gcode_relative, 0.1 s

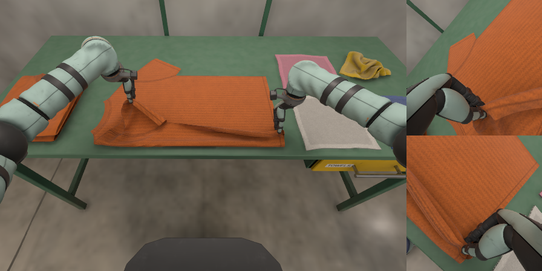R 518 -256 872, -61 1 -79, 79 -1 -61, 0, tips 13 29 105, 18 41 105, 2 41 105. L 611 248 926, -26 0 -96, -96 1 26, 0, tips 13 -30 106, 18 -41 105, 4 -40 106. Base. Head 0 50. Camera 111 0 1409, 58 0 -82, 0 -100 0

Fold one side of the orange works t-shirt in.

T1 G91 G1 X1.8 Y0.0 Z-1.1 A-0.2 B0.5 C-0.1 S0.0
T2 G91 G1 X5.7 Y0.0 Z-6.1 A0.0 B-0.2 C0.0 S0.4
